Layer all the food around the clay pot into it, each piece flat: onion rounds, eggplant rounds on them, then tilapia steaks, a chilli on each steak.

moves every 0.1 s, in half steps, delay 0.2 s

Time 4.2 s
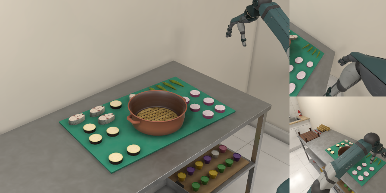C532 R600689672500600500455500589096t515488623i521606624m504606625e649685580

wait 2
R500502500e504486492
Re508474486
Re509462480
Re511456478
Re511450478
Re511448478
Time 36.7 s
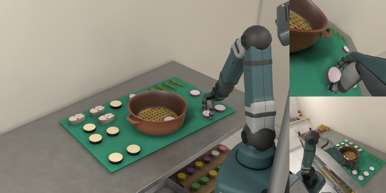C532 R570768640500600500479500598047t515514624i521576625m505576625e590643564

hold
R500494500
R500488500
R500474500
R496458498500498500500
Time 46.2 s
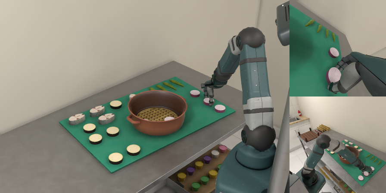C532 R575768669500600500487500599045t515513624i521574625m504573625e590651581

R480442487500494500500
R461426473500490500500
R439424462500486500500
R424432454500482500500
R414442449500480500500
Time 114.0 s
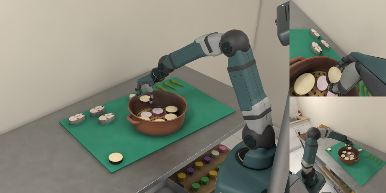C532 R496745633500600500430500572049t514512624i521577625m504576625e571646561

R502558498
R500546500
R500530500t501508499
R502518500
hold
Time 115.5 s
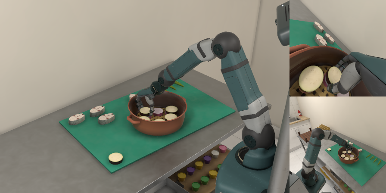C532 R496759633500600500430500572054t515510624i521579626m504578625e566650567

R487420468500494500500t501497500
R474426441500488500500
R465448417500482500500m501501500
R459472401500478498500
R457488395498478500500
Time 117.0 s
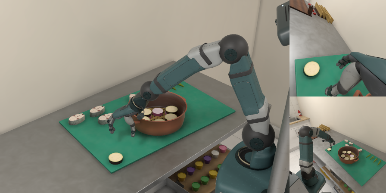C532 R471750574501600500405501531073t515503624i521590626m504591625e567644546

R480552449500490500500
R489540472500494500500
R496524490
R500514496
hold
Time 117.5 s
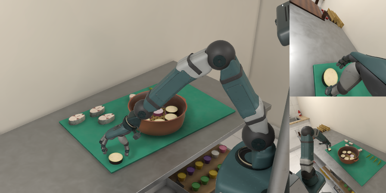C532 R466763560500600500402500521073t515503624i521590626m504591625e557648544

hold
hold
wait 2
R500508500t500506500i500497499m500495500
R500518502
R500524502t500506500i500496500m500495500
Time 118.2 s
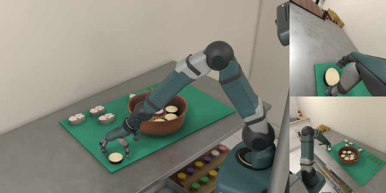C532 R466764560500600500402500521073t515503624i521590626m504591625e555649544

R500522500t500505500i500494500m500495500
R500514500t500505500i500494500m500495500
Rt500505500i500495500m500495500
Rt499504500i500495500m500495500
Rt499499500i500500501m500495500
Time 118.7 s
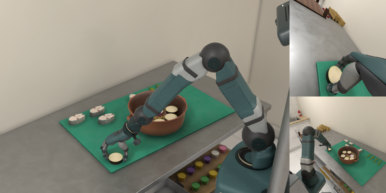C532 R465768560500600500402500521056t516512624i521582625m504582625e553651545

Rt500503500i500498500m499500500
Rt501508500i500496500m499500500
Rt501510499i500495499
Rm500497499
Ri500494499
hold
R500498500m501497500
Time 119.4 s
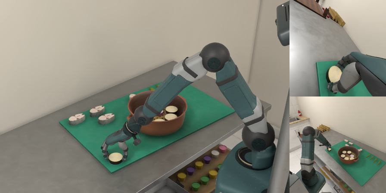C532 R465768560500600500402500521052t516514624i521581625m504580625e552651545

R500494500
R500486500
R502476502
R504462506500502500500
R513444524500506500500
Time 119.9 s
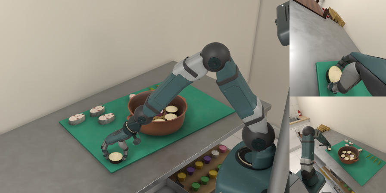C532 R465767560500600500402500521052t516513624i521580625m504580625e553650545

R523430543500512500500
R536428565500516500500
R545434579500520500500
R549444588500522500500
R551452594500522498500
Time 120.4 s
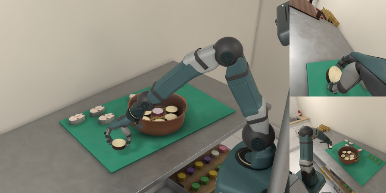C532 R470753568500600500404500528052t516513624i521580625m504580625e564645544

R553460598500524498500
R553464600500524500500
R555470602500524500500
R557476604500524500500
R558482606500526500500
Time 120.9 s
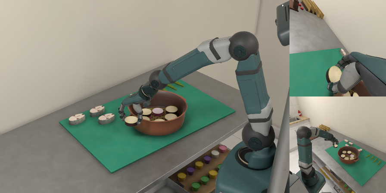C532 R481742588500600499411500545052t516513624i521580625m504580625e576641546

R558486606500526500500
R560492606502524500500
R560500606502524498500
R560512606500524498500
R555522602500524500500
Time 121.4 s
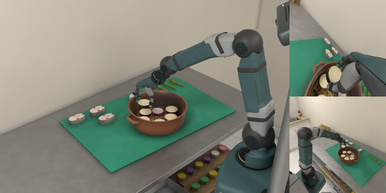C532 R496736615500600500424500565052t516513624i521580625m504580625e579641550

R549528586502518500500
R538528567502514500500
R528524545502508500500
R517518527500506500500
R510510514
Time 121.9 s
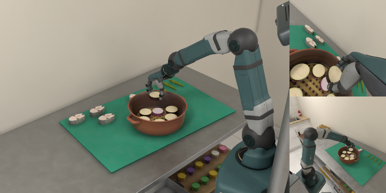C532 R508741637500600500437500578052t516513624i521580625m504580625e577643559

hold
R502500502502500500500
R500500500
hold
R500502500
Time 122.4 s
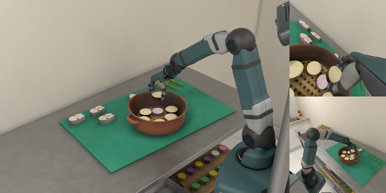C532 R510744641500600500439500579052t516513624i521580625m504580625e577644561

R500520500
R500540500
R500556500
R500562500
R500558498
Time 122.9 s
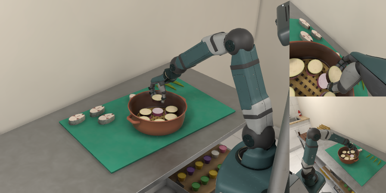C532 R510748641500600500439500579052t516513624i521580625m504580625e575645563

R500548500500500500500
R500530500
R500516500
R500506500
hold
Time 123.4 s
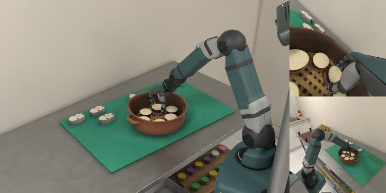C532 R510761641500600500439500579052t516513624i521580625m504580625e571649568

R500500500
hold
Rt500506500i499496500
R500498500t500502500i500499500m500499500
R500494500t500499500i500501500m500501500
R500490500t500497500i500503500m500504500
R500484500t500495500i500505500m500505500
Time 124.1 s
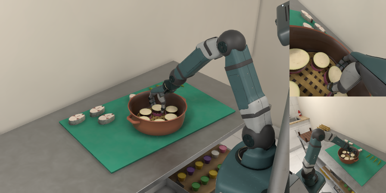C532 R510761641500600500439500579052t516513624i521580625m504580625e571649569

R500470500t500485500i500515500m500515500
R498456502t500487500i500513500
R490432508t500492500i500508500
R481414521500498500500
R463416537504492496500
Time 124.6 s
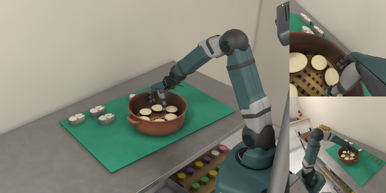C532 R510757641500600500439500579074t515502625i521592625m504591626e573647566

R450432550508484492500
R448458550512476490500
R453478544516472487500
R459492537518470487500
R461498537520470487500
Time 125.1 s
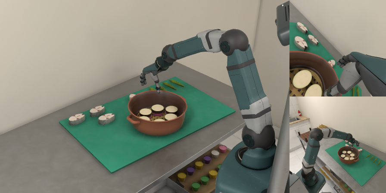C532 R502738649503600504433500574083t515498624i521596625m504596625e571648567

R459506537520470487500
R457514537520470487500
R451532546516474487500
R448552552514478490500
R455576545
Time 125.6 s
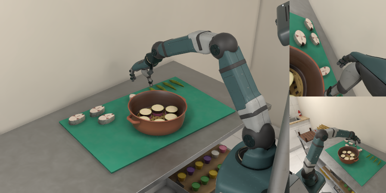C532 R491737661512597523414499552083t515498624i521596625m504596625e564654574

R467590531
R483582517
R494564506
R500538500
R502518498
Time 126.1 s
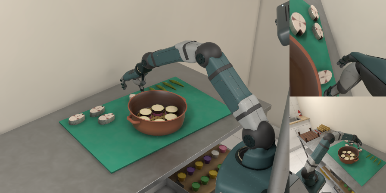C532 R481755671515594530410501543083t515498624i521596625m504596625e554668585

R500506498
hold
R500500500
hold
hold
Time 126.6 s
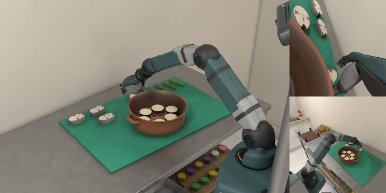C532 R481761671514594530410500543083t515498624i521596625m504596625e553670586

hold
R502514498t500505500i500495500m500495500
R502528498
R502538498t500505500i500495500m500495500
R500534500t500504500i500495500m500495500
R500520500t500504500i500495500m500495500
Rt500504500i500495500m500495500
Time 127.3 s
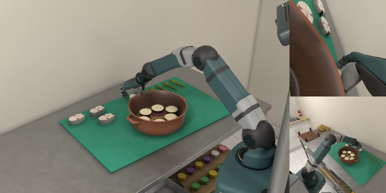C532 R482766671514594530410500543073t516503624i521590625m504591625e552672587

Rt500504500i500495500m500495500
Rt500504500i500495500m500495500
Rt500504500i500495500m500495500
Rt500504500i500495500m500495500
Rt500504500i500495500m500495500
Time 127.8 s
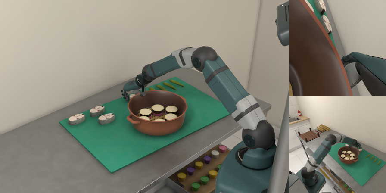C532 R482768671514594530410500543060t515508624i521582625m504584626e552673588

Rt500505500i500495500m500495500
Ri500495500m500494500
Rt500505500i500495500m500494500
Rt500505500i500495500m500494499
Ri500495500m500493499
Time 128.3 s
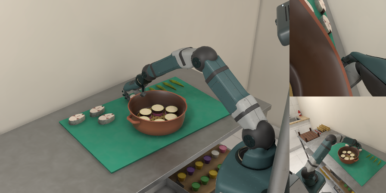C532 R482768671514594530410500543051t515512624i521575625m504579626e552673588

Rt500501500i500494500
Ri500494500
Ri500493500m500499500
Rt499502500i500492500
Ri500491499m500500499
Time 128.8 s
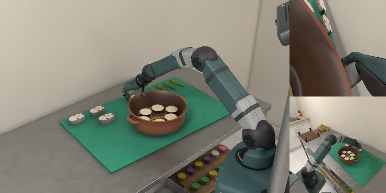C532 R482768671514594530410500543048t516509625i521570626m504574626e552673587

Rt500506500i499494498m500497499
Rt500508500i499494498m500497499
hold
hold
Rm500498500
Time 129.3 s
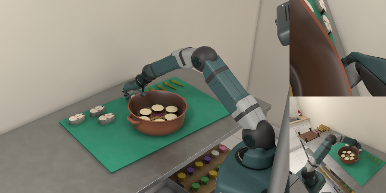C532 R482768671514594530410500543047t515509625i521567626m504573625e552673587

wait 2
R500494500
R500488500
R500472500
R500454498
R502424496
R508404490
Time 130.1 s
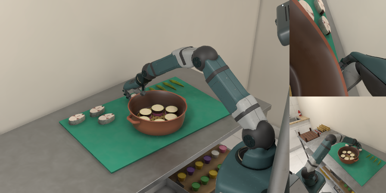C532 R482765671514594530410500543046t515509625i521567626m504573625e552672587

R519394477
R533400461500498500500
R548420438
R561446422
R569482414
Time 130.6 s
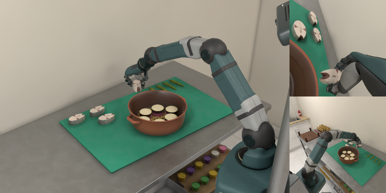C532 R485743666514594530410500543046t515509625i521567626m504573625e559660579

R571510414
R560528426
R546534442498498498500
R529530463
R517522479
